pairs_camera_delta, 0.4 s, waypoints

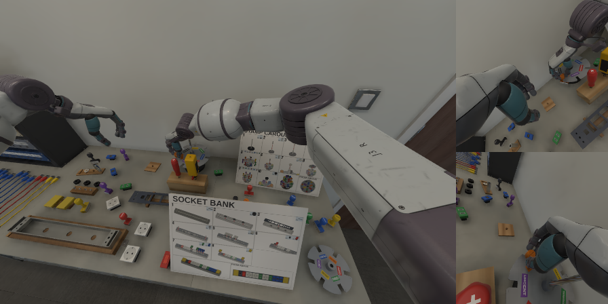R -279 6 828, -6 73 68, -72 -51 48, 15, tips 22 41 153, 34 78 155, 8 75 154. L -471 -60 623, 0 74 67, -32 64 -70, 38, tips 21 -29 153, 34 -87 155, 9 -87 154. Base. Head 0 42. Camera 1459, 0 -74 -67

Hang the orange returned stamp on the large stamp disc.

R: position x=+5 y=+13 z=-4 rotation rx=-0.1 ry=+0.0 rz=-0.1 grip=-15 thumb thumb_x=+0 thumb_y=+10 thumb_z=-2 index index_x=-1 index_y=-7 index_z=-2 middle middle_x=+0 middle_y=-3 middle_z=-1 | L: position x=+0 y=+0 z=-1 grip=+1 thumb thumb_x=+0 thumb_y=+0 thumb_z=+0 index index_x=+0 index_y=+0 index_z=+0 middle middle_x=+0 middle_y=+0 middle_z=+0 | base forward=+0 left=+0 turn_left=+0.0
